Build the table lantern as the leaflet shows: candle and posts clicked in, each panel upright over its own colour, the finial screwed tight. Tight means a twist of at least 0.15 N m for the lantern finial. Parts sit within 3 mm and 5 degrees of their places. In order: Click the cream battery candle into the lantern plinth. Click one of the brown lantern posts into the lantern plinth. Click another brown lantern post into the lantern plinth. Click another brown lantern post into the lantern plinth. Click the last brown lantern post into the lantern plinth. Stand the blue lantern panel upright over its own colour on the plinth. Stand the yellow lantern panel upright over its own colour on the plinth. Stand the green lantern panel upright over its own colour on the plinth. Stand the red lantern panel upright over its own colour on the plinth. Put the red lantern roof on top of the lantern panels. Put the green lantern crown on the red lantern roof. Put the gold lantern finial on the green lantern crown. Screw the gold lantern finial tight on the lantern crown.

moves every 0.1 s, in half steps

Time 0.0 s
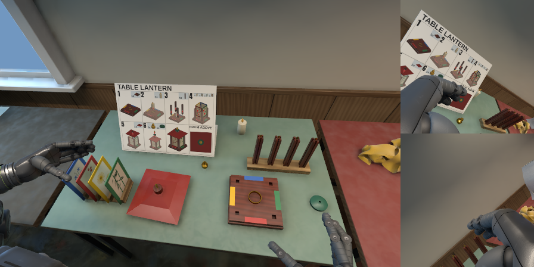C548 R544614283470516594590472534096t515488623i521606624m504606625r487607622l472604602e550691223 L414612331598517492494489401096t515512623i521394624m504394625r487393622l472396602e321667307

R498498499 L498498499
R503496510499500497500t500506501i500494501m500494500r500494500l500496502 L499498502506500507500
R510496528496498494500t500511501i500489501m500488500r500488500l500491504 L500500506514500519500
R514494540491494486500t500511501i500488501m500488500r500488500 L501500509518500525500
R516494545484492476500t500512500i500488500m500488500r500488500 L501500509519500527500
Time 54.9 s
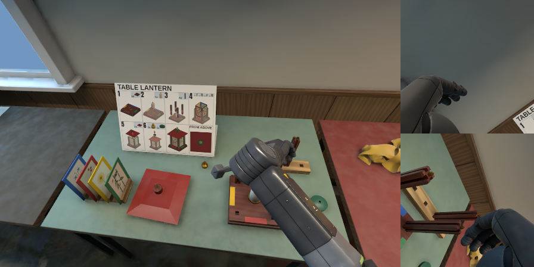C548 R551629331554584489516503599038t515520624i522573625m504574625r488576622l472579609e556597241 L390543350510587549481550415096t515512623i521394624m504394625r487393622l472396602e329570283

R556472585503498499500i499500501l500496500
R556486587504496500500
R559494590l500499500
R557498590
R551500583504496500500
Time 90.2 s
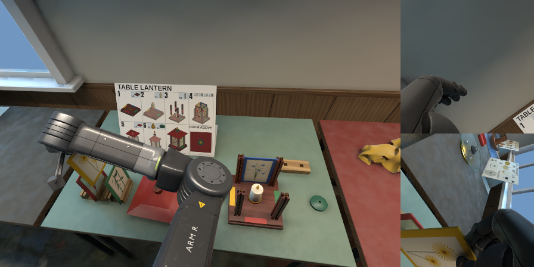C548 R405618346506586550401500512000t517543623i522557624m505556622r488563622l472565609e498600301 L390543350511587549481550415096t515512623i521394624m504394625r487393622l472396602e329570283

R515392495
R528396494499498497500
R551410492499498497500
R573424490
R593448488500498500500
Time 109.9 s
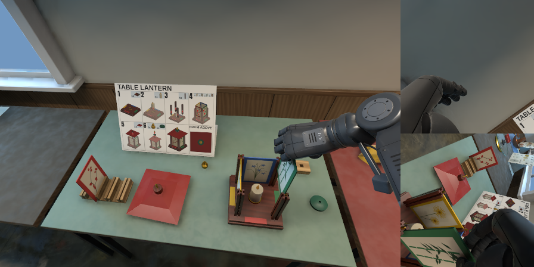C548 R554618331508591540400508501000t517542623i521556624m504553620r488563622l472565609e559572240 L390543350510587549481550415096t515512623i521394624m504394625r487393622l472396602e329570283

R496578499
R496580499
R499574497
R499564497
R499552497
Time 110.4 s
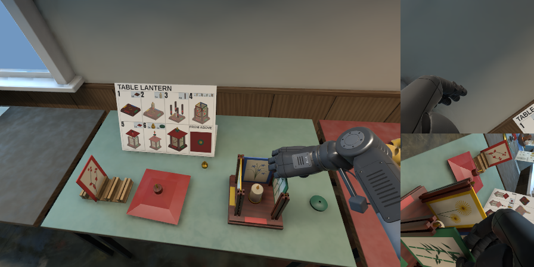C548 R554638331508591541400508501000t517542623i521556624m504553620r488563622l472565609e559574241 L390543350510587549481550415096t515512623i521394624m504394625r487393622l472396602e329570283

R498542499
R496530499
R498520499
hold
R499502497
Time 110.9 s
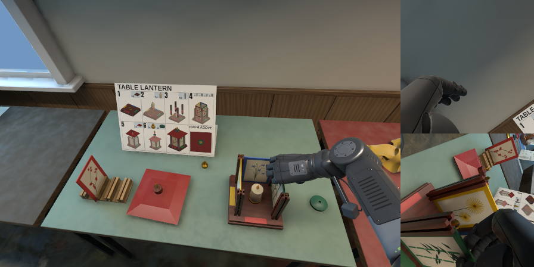C548 R554645331508591541400508501000t517542623i521556624m504553620r488563622l472565609e559576243 L390543350510587549481550415096t515512623i521394624m504394625r487393622l472396602e329570283

hold
R498498499
Rt500509496i500495498m500496498
Rt500503499i500498499m500499499
Rt500499500i500501500m500501500r500501500l500501500
Rt500499500r500502500l500502500
R498494499t500498500i500502500m500502500r500503500l500503500
R498476499r500501500l500501500
R494454498r500498500l500498500
R477440497t500497500m500501501
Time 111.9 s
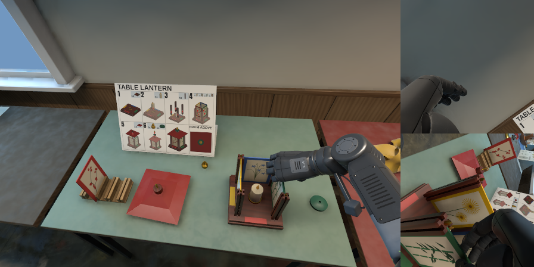C548 R553641331508591541400508501003t517539623i521558624m504556620r488565622l472567609e559575242 L390543350510587549481550415096t515512623i521394624m504394625r487393622l472396602e329570283

R454438501t499495501i500502501m500503503
R425456504t499494501i500503501m500504504
R401474510502502501500i500503501m500504503
R390488512504502501500t499497501i500502501m500503502
R392494511504502501500
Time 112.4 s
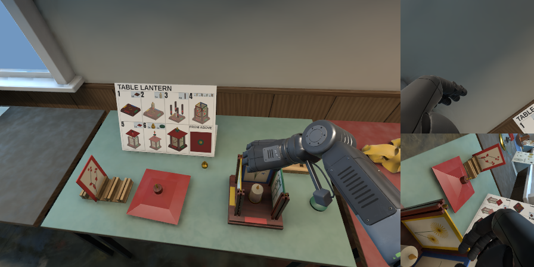C548 R533631333508591542400508502013t516533624i521561625m504560624r488563622l472565609e559573240 L390543350510587549481550415096t515512623i521394624m504394625r487393622l472396602e329570283

R390498510503502503500m500502501
R389498509503502503500
R389498509504502501500
R389498509504502501500e489532539
R390498510504502501500e483532547
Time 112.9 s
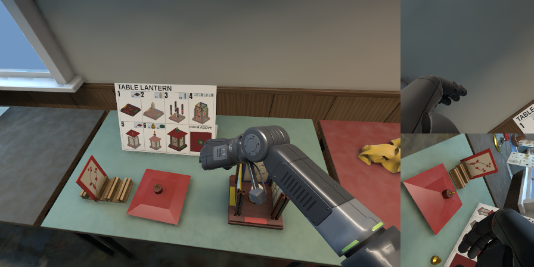C548 R503631336508590544400507505015t515532625i521562625m504562625r488563622l472565609e557580248 L390543350510587549481550415096t515512623i521394624m504394625r487393622l472396602e329570283

R390498510504502501500i500501500e479536552
R389500507503502503500e477538553
R391498508503502503500
R391496508504502501500
R391498508504502501500
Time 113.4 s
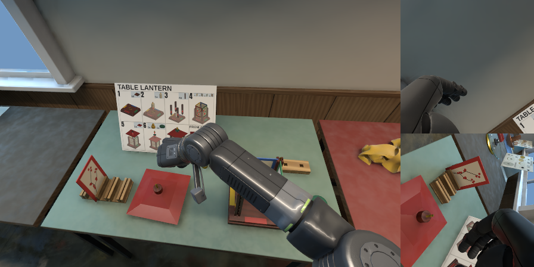C548 R474632339508589546400505507016t515532625i521563625m504562625r488563622l472565609e549591264 L390543350510587549481550415096t515512623i521394624m504394625r487393622l472396602e329570283

R389498509504502501500
R390498510504502501500
R389498509504502501500
R391498508504504501500
R391498508506504502500
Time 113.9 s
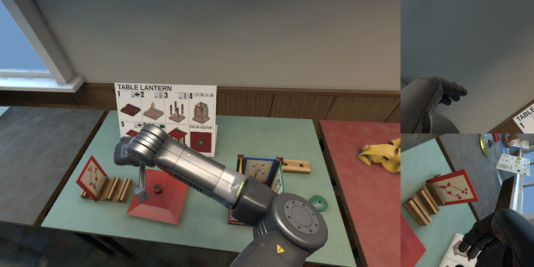C548 R445632342508588548401504510016t515532625i521563625m504562625r488563622l472565609e531601283 L390543350510587549481550415096t515512623i521394624m504394625r487393622l472396602e329570283

R391498508
R393498509504502501500
R391498508503502503500
R391500508503502503500e408508541
R393500509504502501500
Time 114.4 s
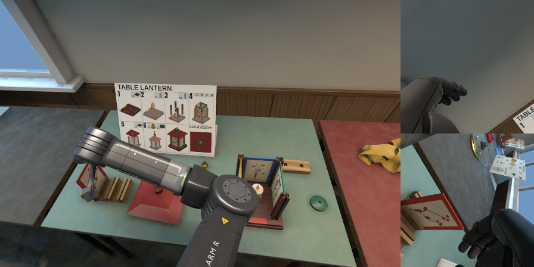C548 R415632345507586550401501512016t515532625i521563625m504562625r488563622l472565609e507606296 L390543350510587549481550415096t515512623i521394624m504394625r487393622l472396602e329569283

R402506508
R413512506504500501500
R434522504
R454530501
R478534500
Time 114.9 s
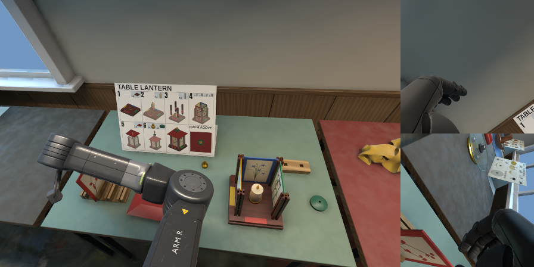C548 R394637347507586551401501513016t515532625i521563625m504562625r488563622l472565609e488609300 L389543350511587549481550415096t515512623i521394624m504394625r487393622l472396602e329569283

R496530500
R503516499
hold
hold
R501498498
hold
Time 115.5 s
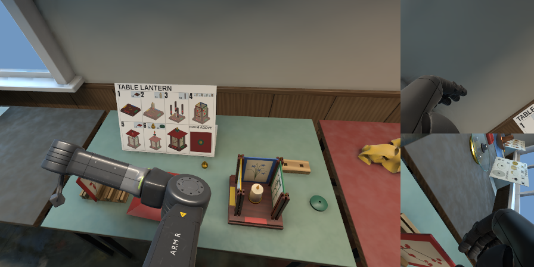C548 R393641347507585552401501512016t515532625i521563625m504562625r488563622l472565609e487611299 L389543350511587549481550415096t515512623i521394624m504394625r487393622l472396602e329570283

R503506499
R504520501499502502500
R504534501
R502538501
R503534499
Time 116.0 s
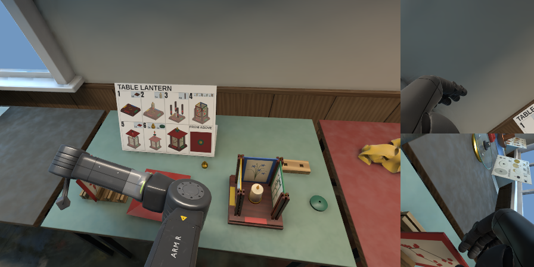C548 R393648348507586551401500513016t515532625i521563625m504562625r488563622l472565609e487614297 L389543350511587549481550415096t515512623i521394624m504394625r487393622l472396602e329570283

R501524498
R503516499
R501506498
hold
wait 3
R503496497
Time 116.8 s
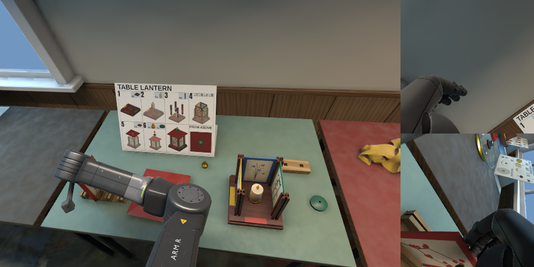C548 R393652348507586551401500513016t515532625i521563625m504562625r488563622l472565609e487616296 L389543350511587549481550415096t515512623i521394624m504394625r487393622l472396602e329570283

R505496498
hold
hold
hold
Rt502513497i500493498m501493497
hold
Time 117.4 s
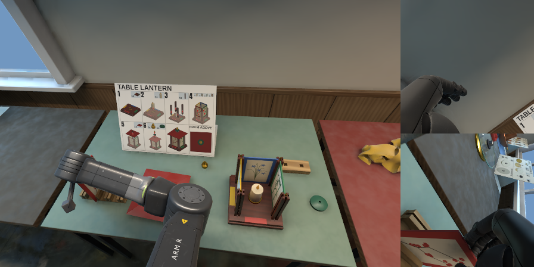C548 R394652348507586551401500513007t516537624i521559625m504559624r488563622l472565609e488616296 L389543350511587549481550415096t515512623i521394624m504394625r487393622l472396602e329570283

Rt502512497i500493498
R501498498t501511497i500493498m500494497
Rt501512496m500494497
Ri500494498
hold
Ri499494497
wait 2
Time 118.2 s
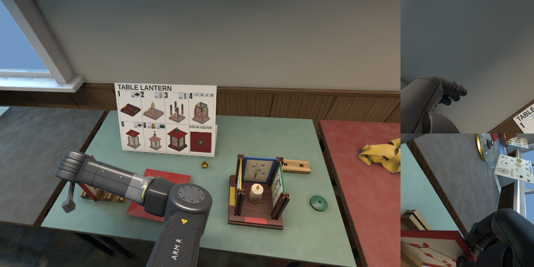C548 R394652348507586551401500513000t517543623i522556624m504556622r488563622l472565609e488616296 L389543350511587549481550415096t515512623i521394624m504394625r487393622l472396602e329570283

R501476498
R501450496
R509424495
R520412493500504500500
R540408490498510499500
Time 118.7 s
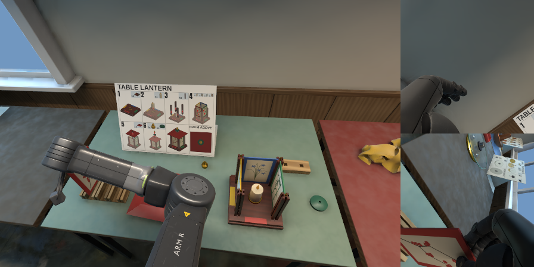C548 R397635347508586551401500515000t517543623i522557624m504555622r488563622l472565609e489610299 L389543350511587549481550415096t515512623i521394624m504394625r487393622l472396602e329570283

R558408484498518499500e538458513
R568412482500526500500
R575416480500530500500
R577416481498532499500
R577418481498534499500
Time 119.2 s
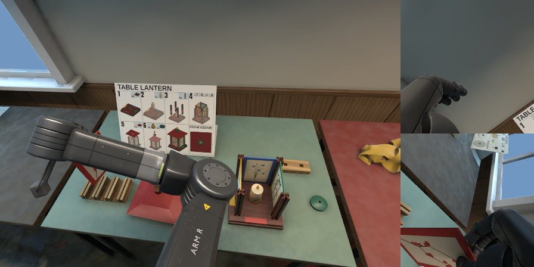C548 R416613343520586547408500539000t517543623i522557624m504555622r488563622l472565609e500600301 L390543350511587549481550415096t515512623i521394624m504394625r487393622l472396602e329570283

R577422481498534499500
R581424481499534497500
R589432477499532497500
R595442478498534499500
R602454476498534499500e554468483
